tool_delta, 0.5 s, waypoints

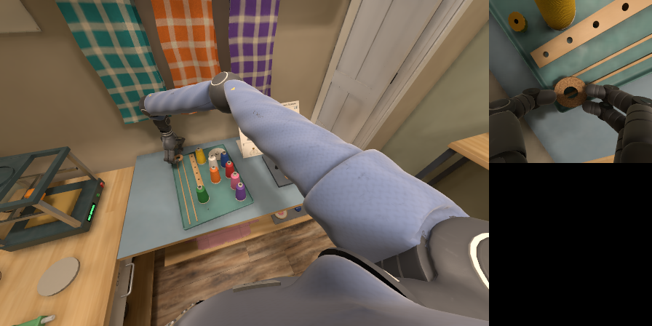R -410 712 706, 0 100 0, -14 0 -99, 44, tips 0 -34 159, 15 33 160, -15 31 160. Base. Camera 761, 0 73 68, 100 0 0

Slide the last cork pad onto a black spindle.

R569497409500500500485t500517493i500487495m500485494 B500500500
